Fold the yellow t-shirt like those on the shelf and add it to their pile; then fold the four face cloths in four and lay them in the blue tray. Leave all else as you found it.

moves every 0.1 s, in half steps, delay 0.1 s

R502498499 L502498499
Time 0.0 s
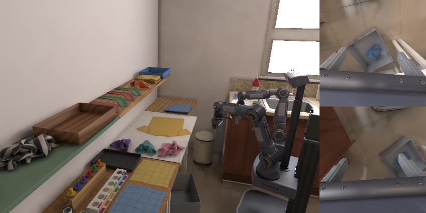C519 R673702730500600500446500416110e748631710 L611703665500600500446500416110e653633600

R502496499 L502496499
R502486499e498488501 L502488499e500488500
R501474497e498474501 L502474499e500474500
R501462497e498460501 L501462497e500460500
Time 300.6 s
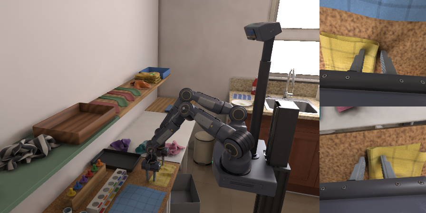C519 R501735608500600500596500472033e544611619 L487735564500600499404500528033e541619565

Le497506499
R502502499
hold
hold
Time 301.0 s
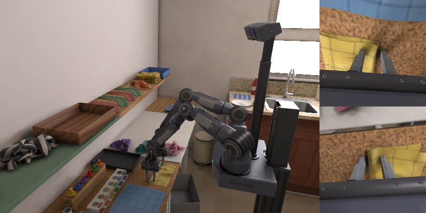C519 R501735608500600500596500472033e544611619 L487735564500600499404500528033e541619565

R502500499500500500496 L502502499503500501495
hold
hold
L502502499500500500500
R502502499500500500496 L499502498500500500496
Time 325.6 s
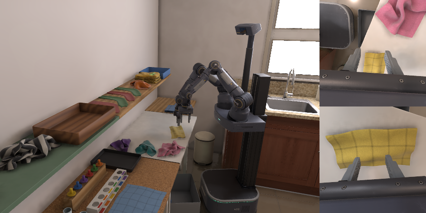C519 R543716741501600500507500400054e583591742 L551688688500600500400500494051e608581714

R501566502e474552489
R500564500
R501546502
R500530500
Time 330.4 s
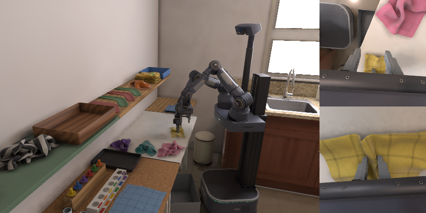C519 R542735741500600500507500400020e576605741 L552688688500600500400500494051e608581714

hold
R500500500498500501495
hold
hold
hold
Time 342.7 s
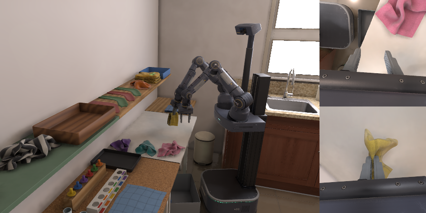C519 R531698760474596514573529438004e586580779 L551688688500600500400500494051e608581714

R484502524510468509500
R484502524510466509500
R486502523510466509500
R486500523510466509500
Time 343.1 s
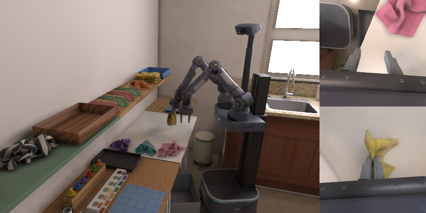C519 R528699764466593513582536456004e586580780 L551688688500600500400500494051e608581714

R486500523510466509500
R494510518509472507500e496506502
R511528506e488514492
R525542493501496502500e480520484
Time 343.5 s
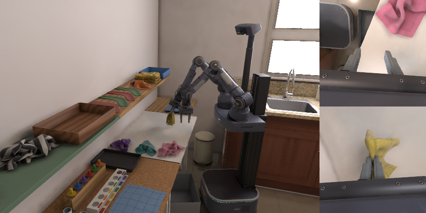C519 R527702768460591512587542475004e585581780 L552688688500600500400500494051e608581714

R530544489
R534546488501500502500
R537546491502500504500
R543546488502500506500
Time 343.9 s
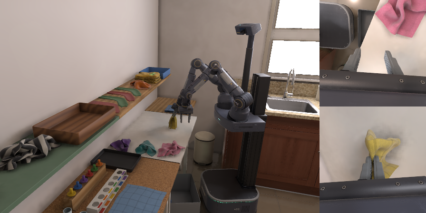C519 R534713766458590512587543475004e581586777 L551688688500600500400500494051e608581714

R543544488502500506500
R544542486501500506500
R544538486501500506500
R547536487501500506500
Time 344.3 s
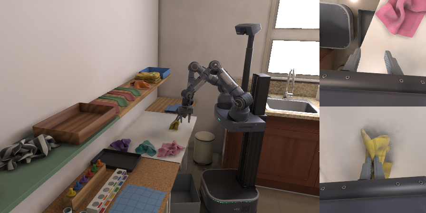C519 R542720763455588513585547475004e576595781 L551688688500600500400500494051e608581714

R548536486502500506500
R548532486502500506500
R548526484
R551524487
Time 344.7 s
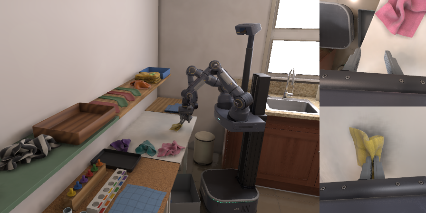C519 R551727760452587514583550476004e571604781 L551688688500600500400500494051e608581714

R551524487
R543520488
R523510492
R507502497
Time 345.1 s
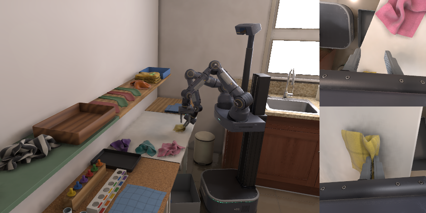C519 R559731758452587514583550476004e569610780 L551688688500600500400500494051e608581714

hold
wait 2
R496484502498500494500
R493472503497500488500
R488464503496500484500
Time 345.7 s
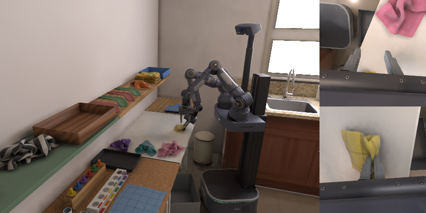C519 R558728759455589513585546475004e571606781 L551688688500600500400500494051e608581714

R490464502496500484500
R491464504496500484500e529436492
R491464504497500482500e531438480
R486462504496500480500e533436471
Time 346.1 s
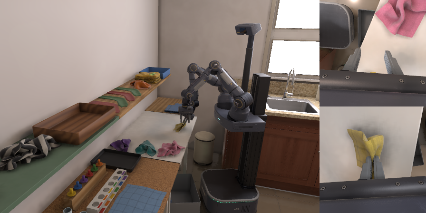C519 R555721760468594510591534474004e576593780 L551688688500600500400500494051e608581714

R483458505495500478500
R481460506494500481500
R481464502494500485500
R484468503496500484500
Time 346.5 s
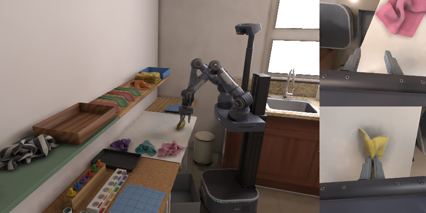C519 R551713761480598506594521473004e583583776 L551688688500600501400500494051e608581714

R484462504496500480500
R483458507494500476500
R481454506492500475500
R483456505492500477500
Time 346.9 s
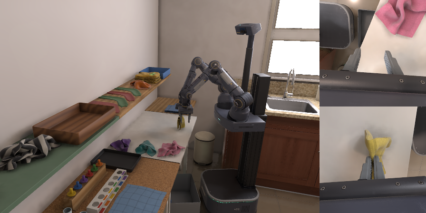C519 R547704762495600502596505472004e585584793 L551688688500600500400500494051e608581714

R489468500496500484500
R497486499
R501496497499500498500
hold
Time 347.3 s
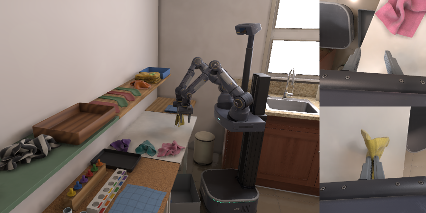C519 R546702762500600500596500472004e586585797 L551688688500600500400500494051e608581714

hold
hold
hold
R504500498
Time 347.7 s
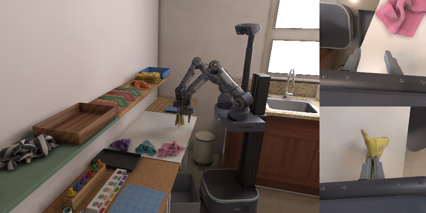C519 R546702762500600500596500472004e586585797 L551688688500600500400500494051e608581714

hold
hold
hold
hold
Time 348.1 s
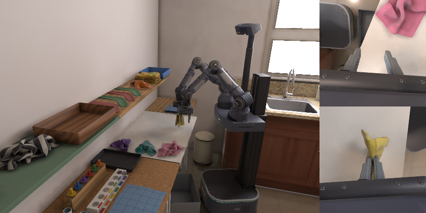C519 R546702762500600500596500472004e586585797 L551688688500600500400500494051e608581714

hold
hold
hold
R502510499
R504520498
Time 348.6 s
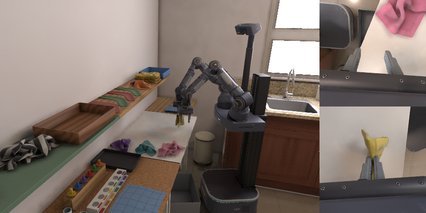C519 R546703762501600500596500472004e586586797 L552688688500600500400500494051e608581714

R503528497
R501526497
R502528499
R502526499
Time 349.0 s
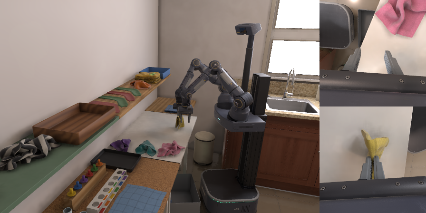C519 R546709762501600500596500472004e583589796 L551688688500600500400500494051e608581714

R502526499
R502526499
R502528499
R502526499
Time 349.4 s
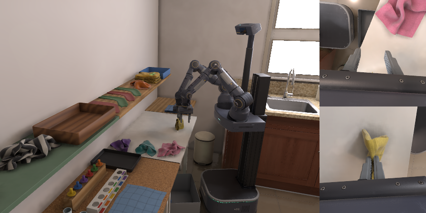C519 R546715762501600500596500472004e580593794 L551688688500600500400500494051e608581714

R502526499
R502524499
R502516499
hold
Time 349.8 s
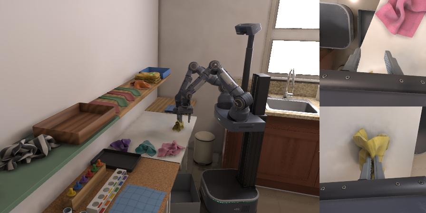C519 R546719762501600500596499472004e578596793 L551688688500600500400500494051e608581714

hold
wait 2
R501470497500508500500 L499498509510498502500
R500442496500518500500 L498496520521496504500
R499426494500524500500 L499494524528496505500
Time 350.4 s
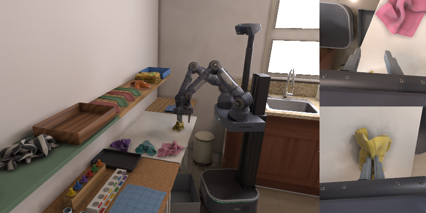C519 R546714762500600500594500466004e580592794 L551688690499600507400499492051e607579711

R499428494500526500500 L499492522530496505500
R499430494500524500500 L497492523528496505500e487486453
R498432494500526500500 L498494525528496505500e486488456
R497442493500530500500 L500494526528498505500e485490454
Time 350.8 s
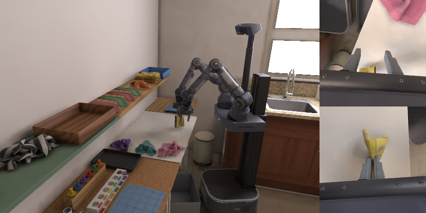C519 R545700761500600500587500450004e587583794 L550687695495596527401498489051e605575701

R495452489500536500500 L499492524530498505500e483492451
R496460484500538500500 L497492523530496505500
R496462484500538500500 L497492523528496505500
R496462486500538500500 L498492525528496505500
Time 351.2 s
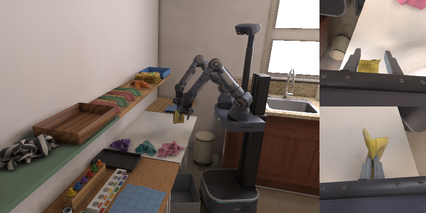C519 R544691758500600500571500430004e590578792 L549686700491589546401497487051e602574692

R496460486500538500500 L499492524530496505500
R496460484500538500500 L499490524530496505500
R496462484500538500500 L499490522528498503500
R496460486500538500500 L497490523528498503500
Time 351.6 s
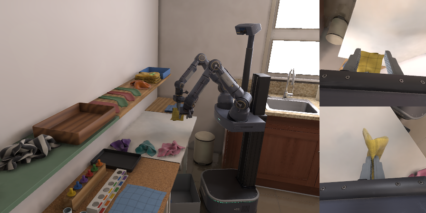C519 R543684756500600500552500415004e593574789 L549684705488579561401497484051e599574682

R496462486500536500500 L497490523528496505500e481514471
R496460486500538500500 L499490522528496505500
R496460486500538500500 L501490523528496505500
R496460484500538500500 L499490522530496505500
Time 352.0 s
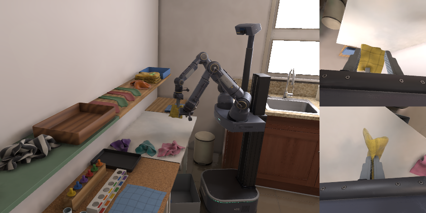C519 R541676753500600500525500403004e596571786 L548682710484563576402498481051e595577676

R496462484500538500500 L499490522530496505500
R495460487500538500500 L497490523528496505500
R495460487500538500500 L499488522528496505500
R496460486500538500500 L499488522528496505500
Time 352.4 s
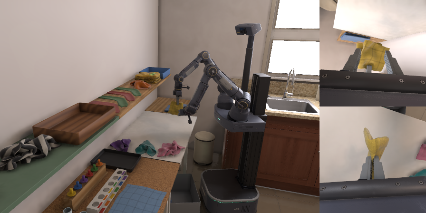C519 R540668750500600500498500400004e599568783 L547680715480546586403499477051e591582670

R496464486500536500500 L499490518528498503500
R499476492500522500500 L500492511517498504500
R501490497500510500500
R503498501
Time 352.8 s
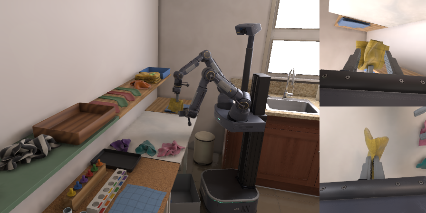C519 R539663748500600500481500402004e600567782 L547679717477534591403500476051e588585667

hold
hold
hold
hold
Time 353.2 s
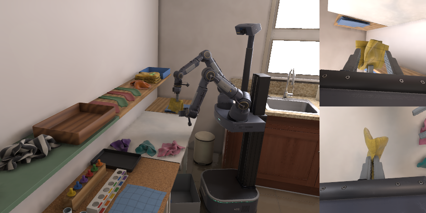C519 R539663748500600500481500402004e600567782 L547679717477534591403500476051e588585667

hold
hold
hold
hold
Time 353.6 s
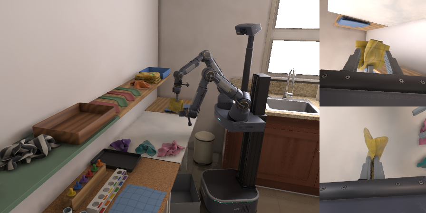C519 R539663748500600500481500402004e600567782 L547679717477534591403500476051e588585667

hold
hold
L500500526502500499497e496504521
L497502554502500499494
L496502571
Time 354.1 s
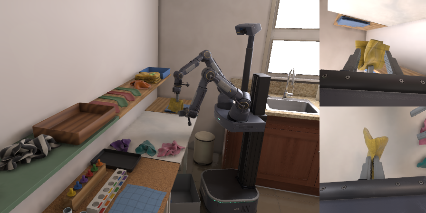C519 R539663748500600500481500402004e600567782 L546679724477534591403500476045e587586671

L495500565
L498504551
L496508536
L495510528
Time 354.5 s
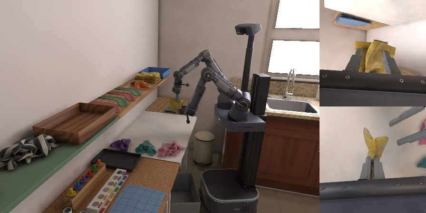C519 R539663748500600500481500402004e600567782 L545681733477534591403500476045e586587676

L495510528
L495508528
L497508528
L497504519
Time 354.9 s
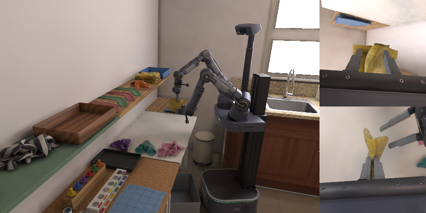C519 R539663748500600500481500402004e600567782 L544683740477534591403500476045e585590679

hold
hold
hold
hold
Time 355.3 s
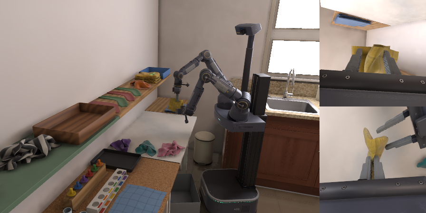C519 R539663748500600500481500402004e600567782 L543683740477534591403500476045e585590680

hold
L503498497
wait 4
L503500501500500500492
L501500502500500500483
hold
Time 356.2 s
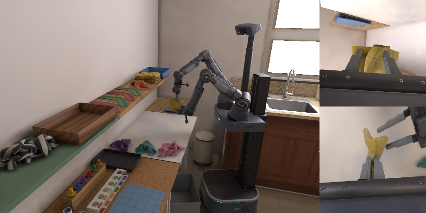C519 R539663748500600500481500402004e600567782 L544683740477534591403500476045e585590679

L501500502500500500475
L502500504
hold
hold
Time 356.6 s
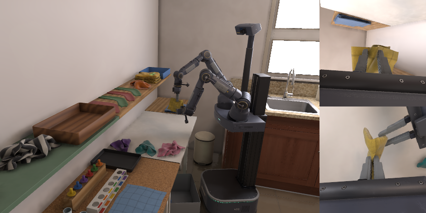C519 R539663748500600500481500402004e600567782 L543683740477534591403500476020e585590680

L503498501498500501490
L502498499498500501490
L502498499500500500494
L502500499500500500494
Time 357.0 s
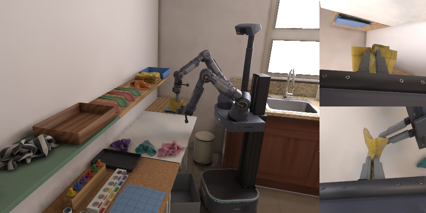C519 R539663748500600500481500402004e600567782 L543683740477534591403500476003e585590680

hold
hold
hold
hold
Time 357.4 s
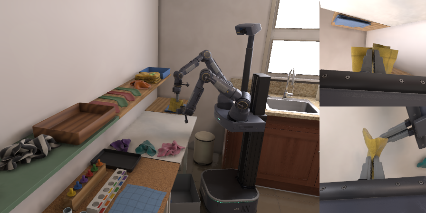C519 R539663748500600500481500402004e600567782 L543683740477535591403500476003e585590680

hold
hold
hold
hold
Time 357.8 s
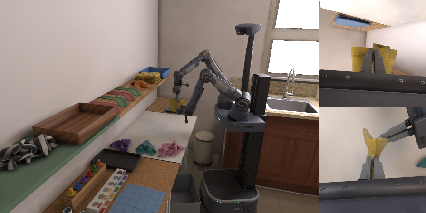C519 R539663748500600500481500402004e600567782 L543683740477535591403500476003e585590680

hold
hold
hold
hold
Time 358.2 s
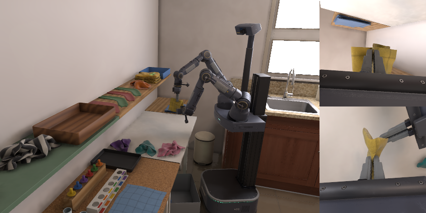C519 R539663748500600500481500402004e600567782 L543683740477535591403500476003e585590680

hold
hold
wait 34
R502498499500500500511
hold
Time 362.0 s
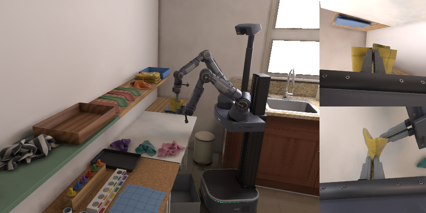C519 R539663748500600500481500402005e600567782 L543683740477535591403500476003e585590680

hold
hold
R502500499500500500515
hold
